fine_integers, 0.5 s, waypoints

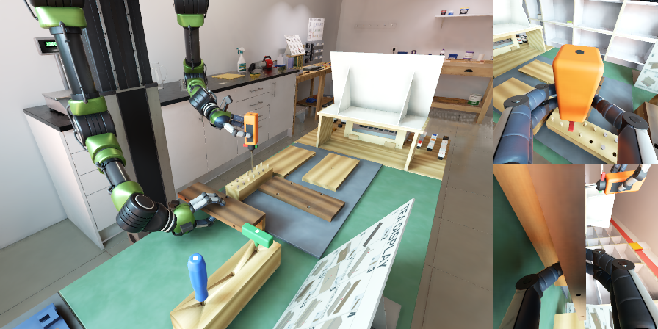R 477 -92 67, 35 94 1, 0 -1 100, 8, tips 0 -12 144, 12 13 146, -12 13 145. L 412 148 214, 85 36 -39, 39 -92 -1, 35, tips 0 25 144, 12 -27 146, -12 -27 146. Base. Camera 932 -538 534, -55 70 -46, 79 61 -1
47693,-9204,6664,3678,20153,20355,781,0,-1169,14389,1152,1320,14561,-1152,1323,14541,41164,14762,21388,-23929,-4747,-15903,3482,0,2476,14363,1151,-2704,14602,-1152,-2728,14589,0,0,0

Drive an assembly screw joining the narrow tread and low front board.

47755,-9228,6717,3681,20289,20275,0,0,2243,12184,1151,-2062,12478,-1152,-2152,12355,41164,14762,26388,-24032,-4878,-15921,2006,0,-1362,12432,1151,1067,12903,-1152,943,12903,2,-2,0
